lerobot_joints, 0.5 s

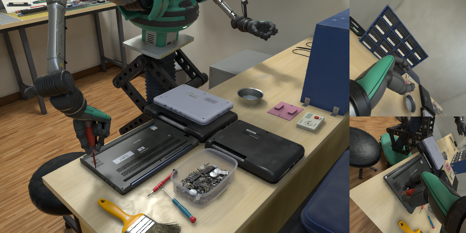R joints 15 115 -65 76 -19 71 19, 207 -647 89, 15 -17 -97, -12 97 -19, 10, tips 16 33 124, 24 59 125, 6 56 125, -10 43 56, -22 42 51. L joints -66 59 31 137 41 22 95, 363 212 207, 37 -93 -2, -93 -36 -3, 42, tips 15 -18 124, 23 -75 126, 6 -75 125, -10 -40 66, -21 -39 60. Torso joints 228. Base. Camera 765 -1092 584, -47 72 -51, 84 54 -2
{"right_j1.pos": 14.7, "right_j2.pos": 115.0, "right_j3.pos": -65.1, "right_j4.pos": 76.2, "right_j5.pos": -19.4, "right_j6.pos": 70.5, "right_j7.pos": 19.3, "right_grip.pos": 10, "right_thumb_x.pos": 16.1, "right_thumb_y.pos": 32.8, "right_thumb_z.pos": 124.1, "right_index_x.pos": 24.3, "right_index_y.pos": 58.6, "right_index_z.pos": 125.4, "right_middle_x.pos": 6.3, "right_middle_y.pos": 56.3, "right_middle_z.pos": 124.7, "right_ring_x.pos": -9.8, "right_ring_y.pos": 43.5, "right_ring_z.pos": 55.8, "right_little_x.pos": -21.6, "right_little_y.pos": 42.3, "right_little_z.pos": 50.5, "left_j1.pos": -66.2, "left_j2.pos": 58.7, "left_j3.pos": 31.2, "left_j4.pos": 137.5, "left_j5.pos": 41.2, "left_j6.pos": 22.2, "left_j7.pos": 94.6, "left_grip.pos": 44, "left_thumb_x.pos": 14.5, "left_thumb_y.pos": -18.1, "left_thumb_z.pos": 124.5, "left_index_x.pos": 23.2, "left_index_y.pos": -74.8, "left_index_z.pos": 125.6, "left_middle_x.pos": 5.9, "left_middle_y.pos": -74.9, "left_middle_z.pos": 125.4, "left_ring_x.pos": -10.2, "left_ring_y.pos": -40.4, "left_ring_z.pos": 66.1, "left_little_x.pos": -21.4, "left_little_y.pos": -38.8, "left_little_z.pos": 59.6, "t1.pos": 228.2, "forward.pos": 0.0, "left.pos": 0.0, "turn_left.pos": 0.0}

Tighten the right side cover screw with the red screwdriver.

{"right_j1.pos": 17.3, "right_j2.pos": 120.4, "right_j3.pos": -74.3, "right_j4.pos": 84.3, "right_j5.pos": 0.7, "right_j6.pos": 53.2, "right_j7.pos": 44.5, "right_grip.pos": 1, "right_thumb_x.pos": 18.5, "right_thumb_y.pos": 48.9, "right_thumb_z.pos": 119.1, "right_index_x.pos": 22.8, "right_index_y.pos": 49.4, "right_index_z.pos": 121.8, "right_middle_x.pos": 6.0, "right_middle_y.pos": 52.0, "right_middle_z.pos": 122.7, "right_ring_x.pos": -9.9, "right_ring_y.pos": 43.6, "right_ring_z.pos": 55.7, "right_little_x.pos": -21.2, "right_little_y.pos": 42.4, "right_little_z.pos": 50.5, "left_j1.pos": -66.0, "left_j2.pos": 58.6, "left_j3.pos": 31.1, "left_j4.pos": 137.6, "left_j5.pos": 41.3, "left_j6.pos": 22.0, "left_j7.pos": 94.5, "left_grip.pos": 44, "left_thumb_x.pos": 14.6, "left_thumb_y.pos": -18.2, "left_thumb_z.pos": 124.5, "left_index_x.pos": 23.2, "left_index_y.pos": -74.9, "left_index_z.pos": 125.5, "left_middle_x.pos": 5.9, "left_middle_y.pos": -75.0, "left_middle_z.pos": 125.4, "left_ring_x.pos": -10.2, "left_ring_y.pos": -40.5, "left_ring_z.pos": 65.6, "left_little_x.pos": -21.1, "left_little_y.pos": -38.8, "left_little_z.pos": 59.6, "t1.pos": 228.1, "forward.pos": 0.0, "left.pos": 0.0, "turn_left.pos": 0.0}
